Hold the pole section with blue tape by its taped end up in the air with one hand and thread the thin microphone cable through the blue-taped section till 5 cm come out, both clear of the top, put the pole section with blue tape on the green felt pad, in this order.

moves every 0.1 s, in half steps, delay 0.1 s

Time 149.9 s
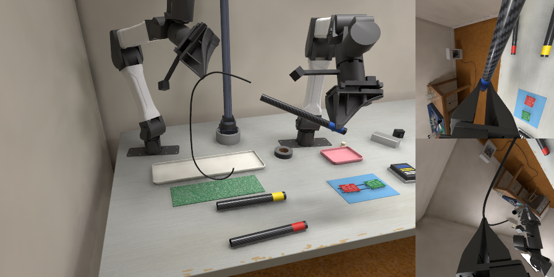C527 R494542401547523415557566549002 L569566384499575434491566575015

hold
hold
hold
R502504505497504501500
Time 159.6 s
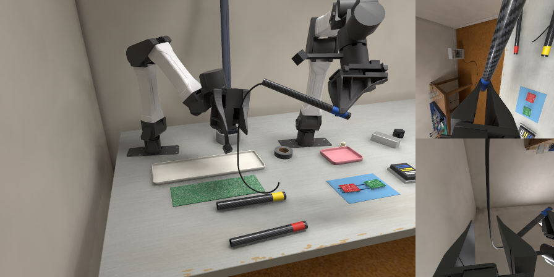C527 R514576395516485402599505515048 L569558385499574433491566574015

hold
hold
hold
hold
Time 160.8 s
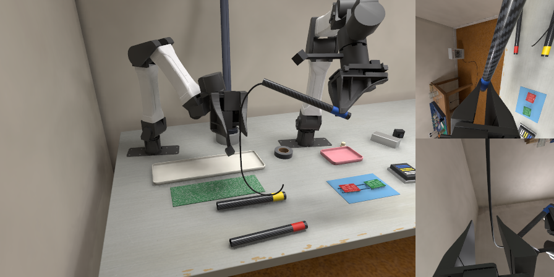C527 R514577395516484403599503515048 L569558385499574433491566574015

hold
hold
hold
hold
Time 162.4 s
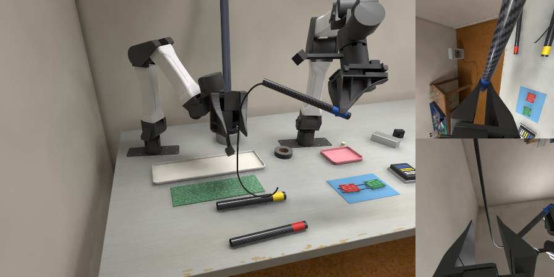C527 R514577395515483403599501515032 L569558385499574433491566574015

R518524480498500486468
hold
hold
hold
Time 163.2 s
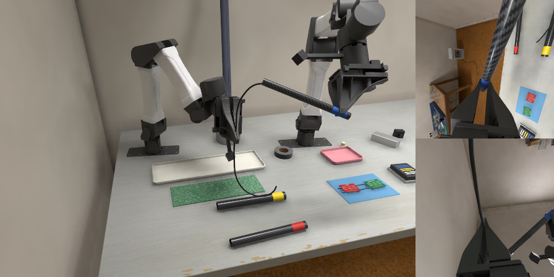C527 R511578394515490402598516513001 L569558385499574433491566574015

R441468519514508560500
R440460516513508566500
R439446518514508570500
R438436520514510575500
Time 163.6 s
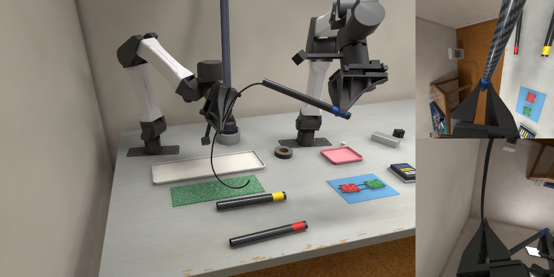C527 R500570398511507401582556513001 L569558385499574433491566574015

R439428518513510577500
R446422517512508578500
R457416516512506578500
R466412515511504576500
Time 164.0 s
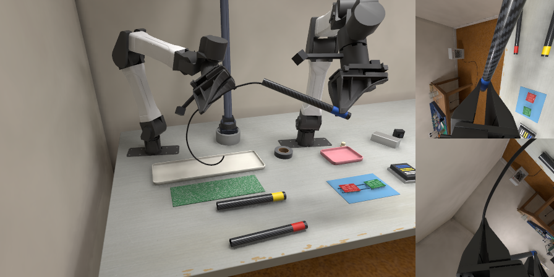C527 R491558401500518402548586516001 L569558385499574433491566574015

R479414512509502575500
R489418510510502573500
R499424506510502569500
R506430505508500559500
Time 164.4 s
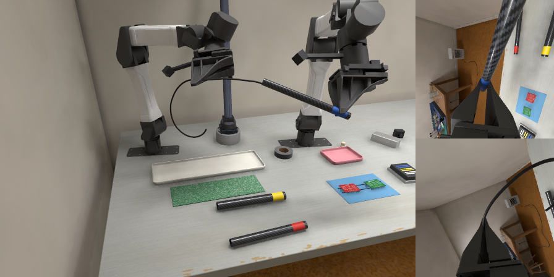C527 R488542402489523403503597523001 L569558385499574433491566574015

R507440503507500552500
R508454502507500543500
R513474500503500526500
R521494497
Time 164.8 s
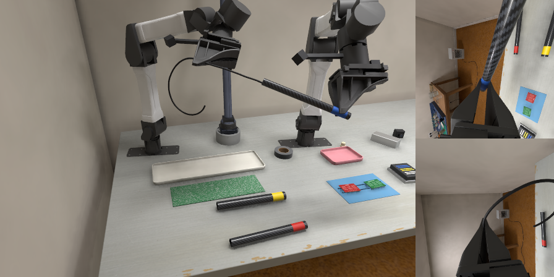C527 R490533403483524404476593527001 L569557385499574433491566574015

R533508491
R545514488500500500500
R553518485499500497500
R557520487498500495500
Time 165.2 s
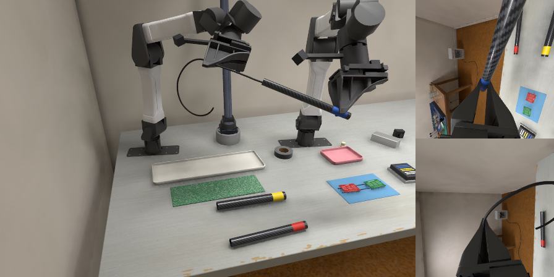C527 R498535400483524404476593527001 L569557385499574433491566574015

R556520484
R557518482498500495500
R559520483498500495500
R560520486498500495500
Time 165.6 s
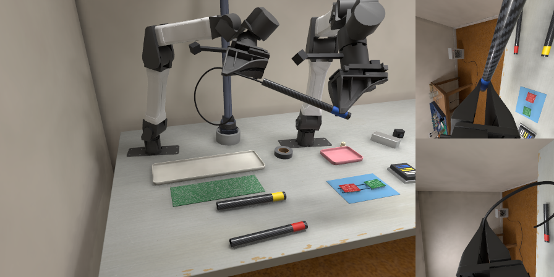C527 R508539397483523404478594527001 L569557385499574433491566574015

R557520487
R550518488497500496500
R537512491499500497500
R525508494499500497500
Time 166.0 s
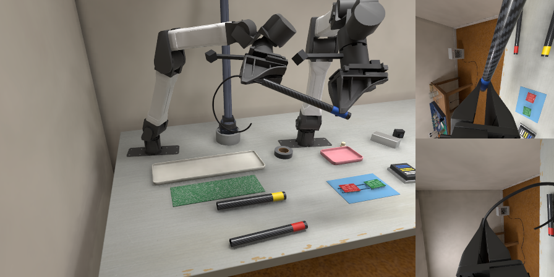C527 R518542394484523404480594526001 L569557385499574433491566574015

R514504498
hold
hold
hold
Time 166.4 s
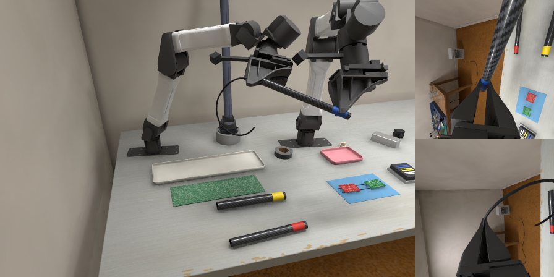C527 R519543394484523404480595526001 L569557385499574433491567574015

hold
hold
hold
hold
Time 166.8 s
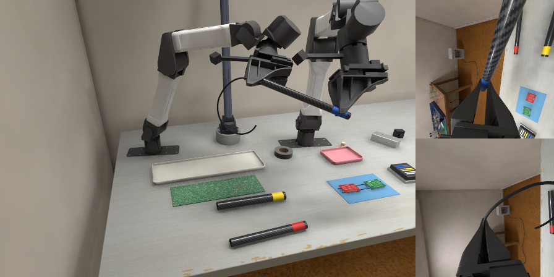C527 R519543394484523404480595526001 L569557385499574433491567574015

R502502501499500493540
R500506500497500483540
R503510504495496464540
R500512504490494445519
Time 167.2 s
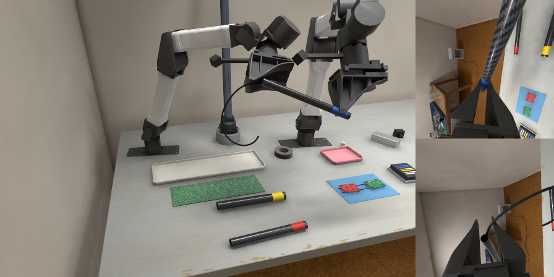C527 R519545394487523404490597524046 L569557385499574433491567574015

R495514506487492419500
R489520506485490400500
R479536503482488386500
R472554503482488381500
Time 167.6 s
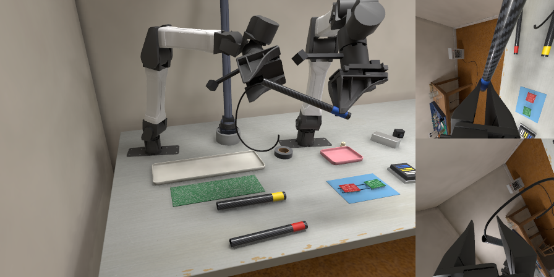C527 R517550395505514401549586515048 L569557385499574433491567574015

R472576503482490381500
R476586504483490389500
R480586504485490400500
R485576504485492409500
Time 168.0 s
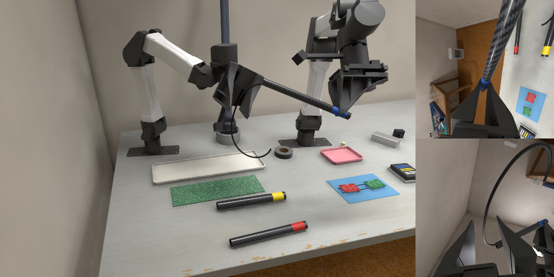C527 R513567395515493401594531513048 L569557385499574433491567574015

R492554503488494426500
R497536501491494447500
R500520500496496471500
hold
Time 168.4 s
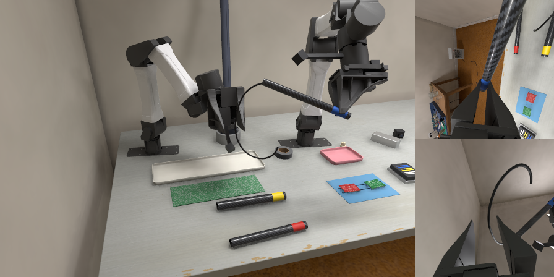C527 R512574396514480403599494515048 L569557385499574433490567574015

hold
R498506499
hold
hold
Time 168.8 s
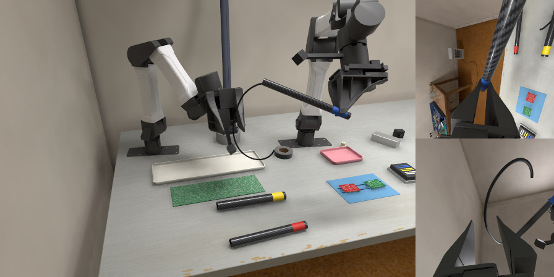C527 R512575396514480403599494515048 L569557385499574433491567574015

hold
hold
hold
hold
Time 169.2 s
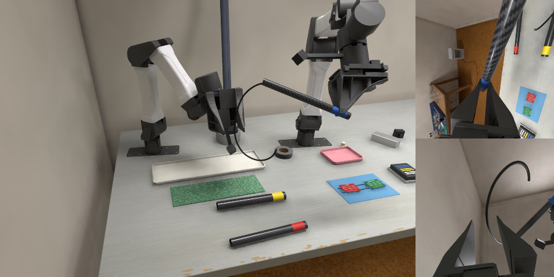C527 R512575396514480403599494515048 L569557385499574433491567574015

hold
hold
hold
hold
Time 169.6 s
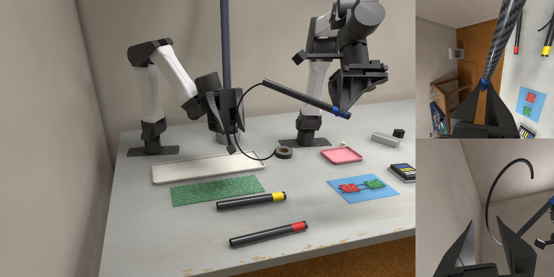C527 R512575396514480403599494515048 L569557385499574433491567574015

hold
hold
hold
hold
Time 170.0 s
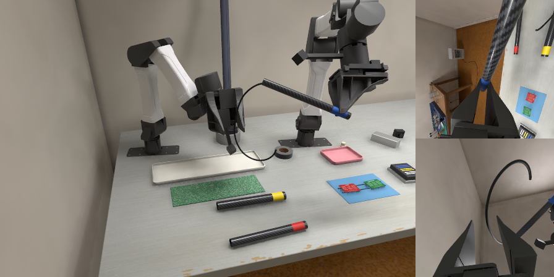C527 R512575396514480403599494515048 L569557385499574433491567574015

hold
R506510496498500490460
R511516494495500482460
R507516494496502485463
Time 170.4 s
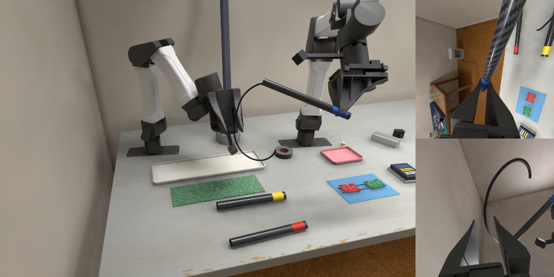C527 R514576396513478403598488516014 L569557385499574433491567574015

hold
hold
hold
hold
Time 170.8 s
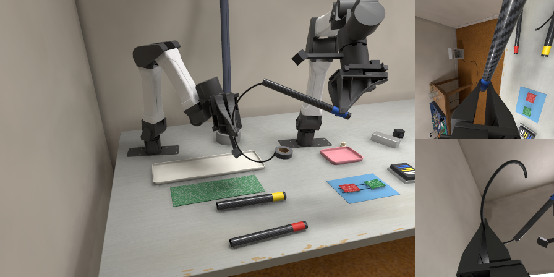C527 R514576395512476404598486515001 L569557385499574433491567574015

R488500503504502515500
R472496507510504531500
R461486513512506545500
R454478514513506552500
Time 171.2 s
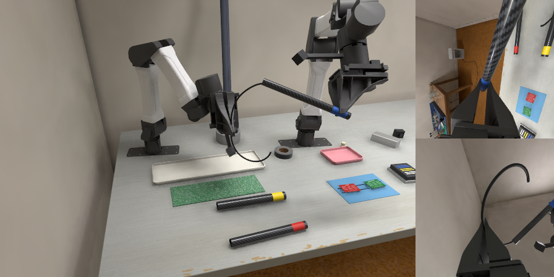C527 R510575396513484402599503513001 L569557385499574433490567574015

R449470514515508562500
R444458516515510567500
R442446515515510573500
R441438512515510577500
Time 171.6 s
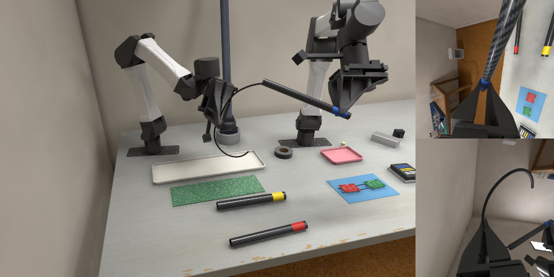C527 R499568400511504401585551511001 L569557385499574433491567574015

R449430514515508582500
R453424516515508582500
R460418515512506583500
R469418510511506580500
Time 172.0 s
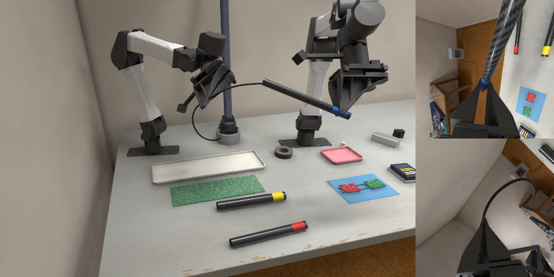C527 R491555402501517401552584515001 L569557385499574433491567574015

R481424507512504578500
R489426504513502577500
R496432503510500569500
R500438500508500563500
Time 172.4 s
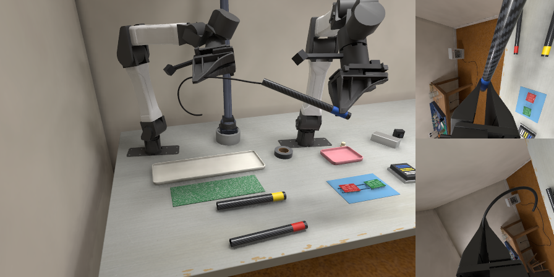C527 R489541403490523403505597523001 L569557385499574433491567574015

R507446499508500554500
R510456498506500545500
R514474498504500529500
R520494496501500512500
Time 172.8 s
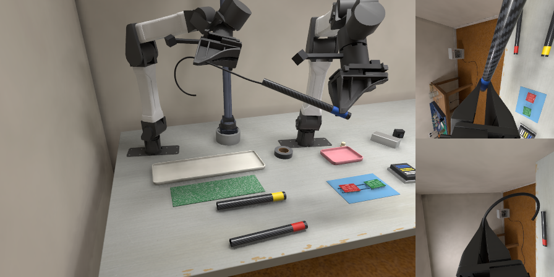C527 R491532402483524404475593527001 L569557385499574433491567574015

R533508491
R543516487499500497500
R553518485
R558518485500500496500
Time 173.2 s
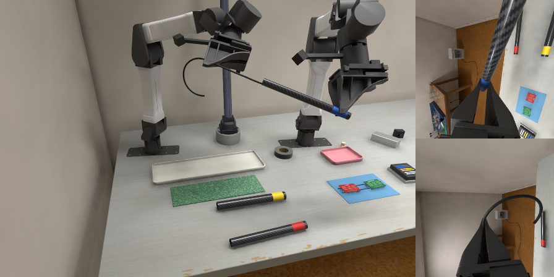C527 R498535400483524404476593527001 L569557385499574433491567574015

R560518486498500495500
R558520485
R558520485497500496500
R558518485498500495500
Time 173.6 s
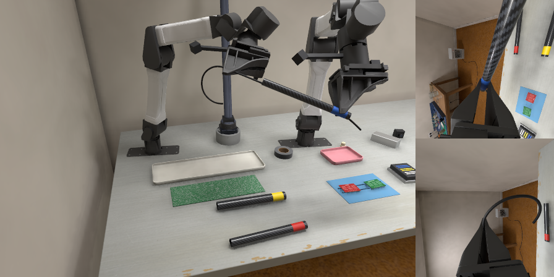C527 R509539397484523404478594527001 L569557385499574433490567574015

R552518487
R547516489
R536514490499500497500
R525508494
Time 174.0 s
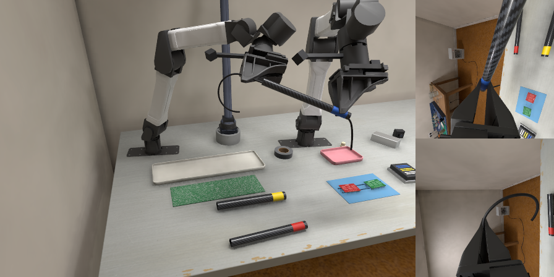C527 R518542394484523404480594526001 L569557385499574433491567574015

R512504497
hold
hold
R500500500500500500500
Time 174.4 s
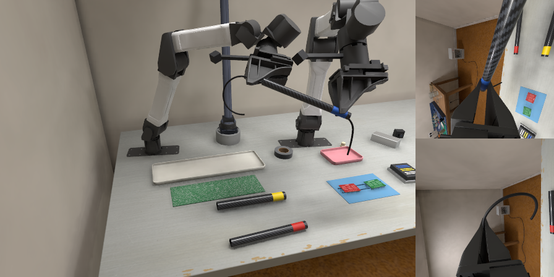C527 R519542394484523404480594526001 L569557385499574433491567574015

hold
hold
hold
R500500500500500500540
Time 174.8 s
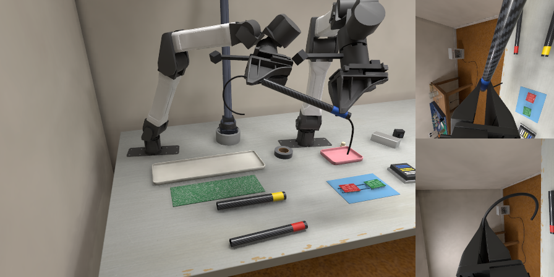C527 R519542394484523404480594526001 L569557385499574433491567574015

R500500500500500500540
R504502502500500500538
hold
R500500500
